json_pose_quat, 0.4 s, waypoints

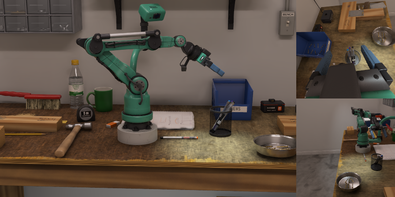R 284 82 1118, 77 18 -61, 22 -97 0, 76. Camera 168 -1687 1456, -7 97 -24, 100 7 -1
{"arm": {"position": [0.284, 0.082, 1.118], "rotation": [0.051, -0.892, -0.100, -0.439], "gripper": 0.076}}

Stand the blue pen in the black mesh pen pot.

{"done": true}
